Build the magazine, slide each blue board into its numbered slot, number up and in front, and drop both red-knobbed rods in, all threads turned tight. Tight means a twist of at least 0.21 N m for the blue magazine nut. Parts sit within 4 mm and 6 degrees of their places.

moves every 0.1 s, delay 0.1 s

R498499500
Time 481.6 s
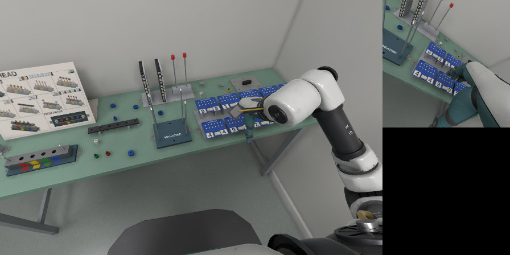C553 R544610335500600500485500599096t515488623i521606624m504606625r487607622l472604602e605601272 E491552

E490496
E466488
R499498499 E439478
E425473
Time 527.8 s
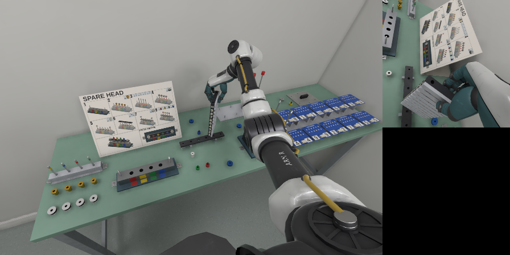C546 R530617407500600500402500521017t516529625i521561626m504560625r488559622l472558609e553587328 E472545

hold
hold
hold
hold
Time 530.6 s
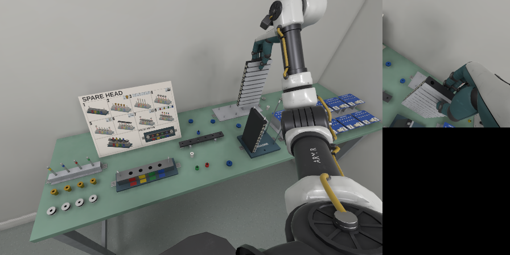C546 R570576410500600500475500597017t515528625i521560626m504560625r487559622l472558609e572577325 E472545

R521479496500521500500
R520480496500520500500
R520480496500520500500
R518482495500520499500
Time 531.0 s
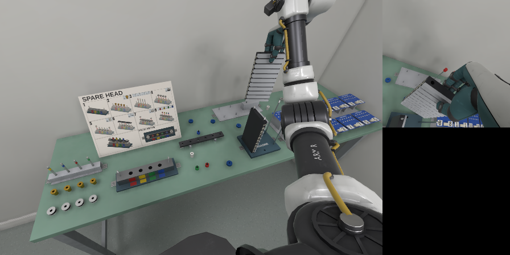C546 R578569409499600500503500600017t515528625i521560626m504560625r487559622l472558609e571574327 E472545

R517483495500521499500
R517485495500520499500
R517485494500520500500
R517487494500520500500
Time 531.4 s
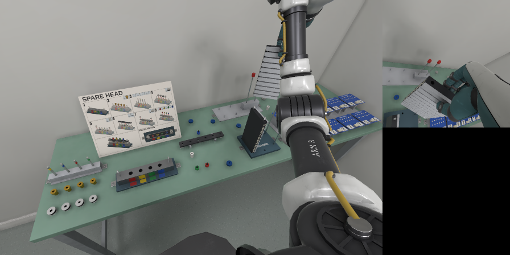C546 R585564408500600500531500595017t515528625i521560626m504560625r487559622l472558609e568571329 E472545

R517488493500520500500
R516489493500520499500
R516490492500521499500
R515492492500520499500
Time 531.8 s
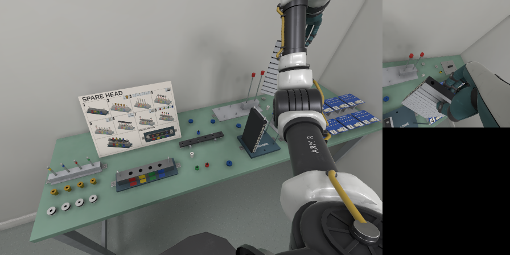C546 R592560406500600500557500582017t515528625i521560626m504560625r487559622l472558609e565567330 E472545

R515494492500520500500
R514495491500520500500
R514496491500520500500
R513498490500520499500
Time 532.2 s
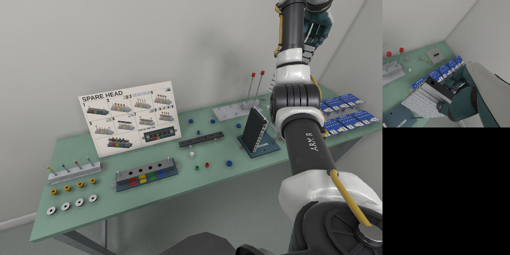C546 R598560404499600500577501564017t515528625i521560626m504560625r487559622l472558609e563565331 E472545

R513500490500521499500
R513503489500521500500
R512505489500519500500
R509509491500514500500
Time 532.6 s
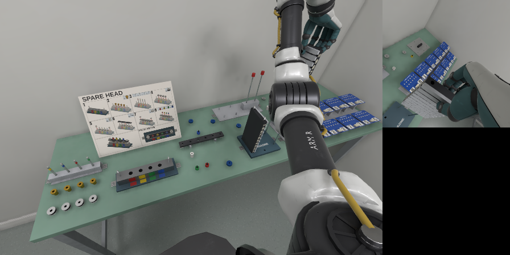C546 R604562400500600500592500540017t515528625i521560626m504560625r487559622l472558609e563564332 E472545

R505512494500509500500
R502511496
R500508497t499520494l499500500
R499503497
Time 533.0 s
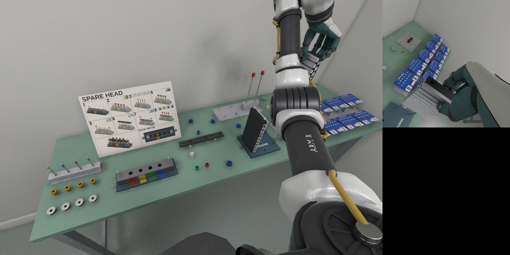C546 R605567399500600500595500532017t515528625i521560626m504560625r487559622l472558609e564568330 E472545

hold
hold
hold
Rl501499500
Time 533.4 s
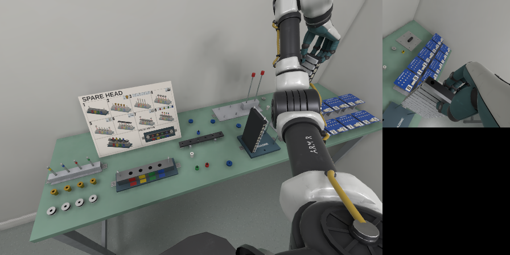C546 R605568399500600500595500533017t515528625i521560626m504560625r487559622l472558609e565569330 E472545

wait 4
R499498498
R500499499500499500500
R500500499500498500500
R501500499500497500500
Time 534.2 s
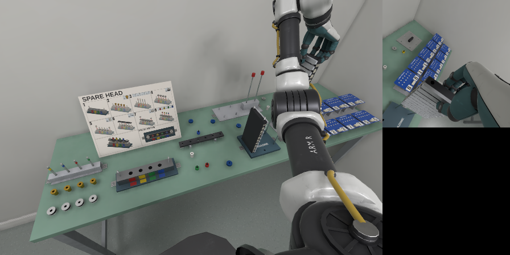C546 R606568400500600500594501534017t515528625i521560626m504560625r487559622l472558609e565569330 E472545

R500500499500497500500
R500499499
R500498498501499499500
hold
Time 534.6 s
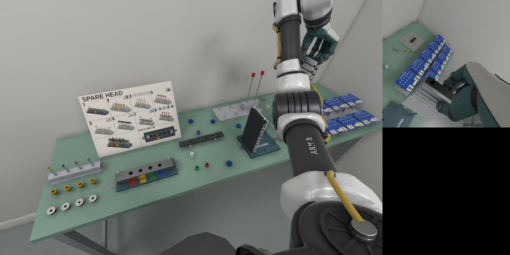C546 R606570400500600500593500536017t515528625i521561626m504560625r487559622l472558609e566570330 E472545

R500497498500499500500
hold
hold
hold
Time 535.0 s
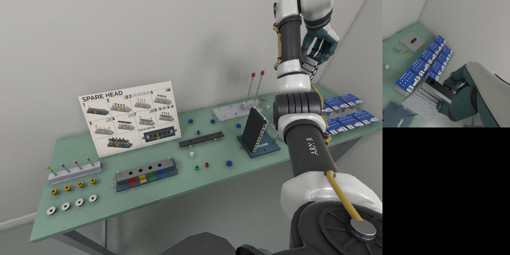C546 R606570401500600500593500537017t515528625i521561626m504560625r487559622l472558609e566570330 E472545

hold
hold
R499497497
hold
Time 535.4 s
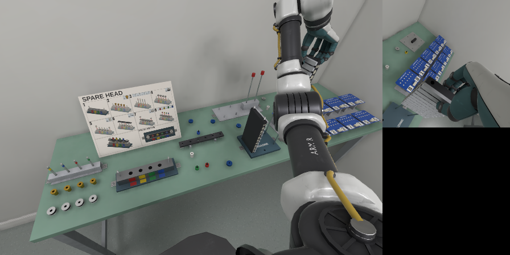C546 R606570400500600500593500537017t515528625i521561626m504560625r487559622l472558609e566570329 E472545

hold
hold
hold
hold
R500496497
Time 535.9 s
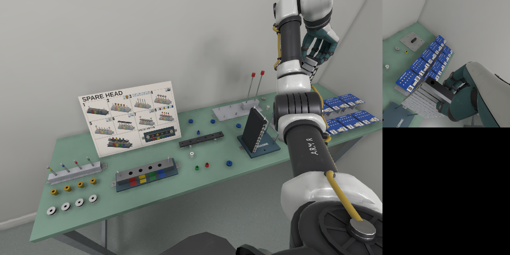C546 R606570400500600500593500537017t515528625i521561626m504560625r487559622l472558609e566570329 E472545

hold
hold
hold
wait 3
R498496498
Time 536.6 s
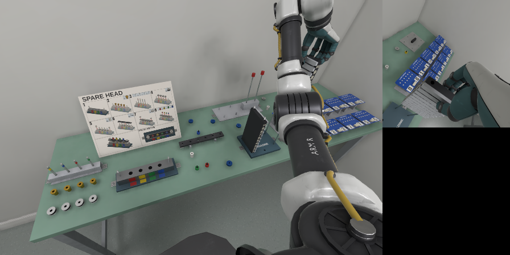C546 R606570400500600500593500537017t515528625i521561626m504560625r487559622l472558609e566570329 E472545

hold
hold
R499498498
R500499498
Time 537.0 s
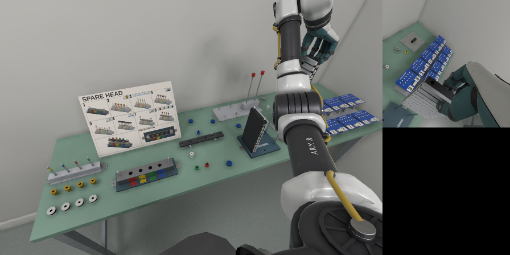C546 R606570400500600500593500537017t515528625i521561626m504560625r487559622l472558609e566570330 E472545

R500500497
R500500497
R499500497
R499499498
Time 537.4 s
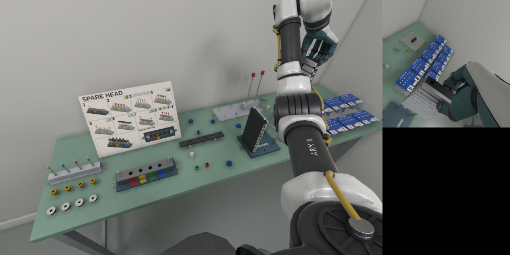C546 R606571400500600500593500537017t515528625i521560626m504560625r487559622l472558609e567571329 E472545

hold
hold
R499497497
hold
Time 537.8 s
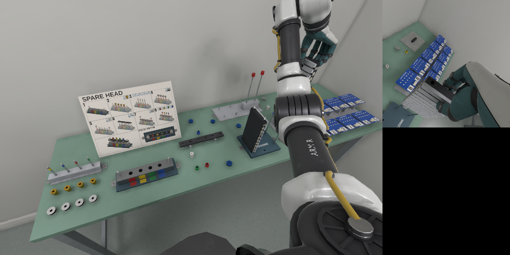C546 R606571400500600500593500537017t515528625i521561626m504560625r487559622l472558609e567571329 E472545

hold
R500502497501500500500
R499508496
R499515494501500500500
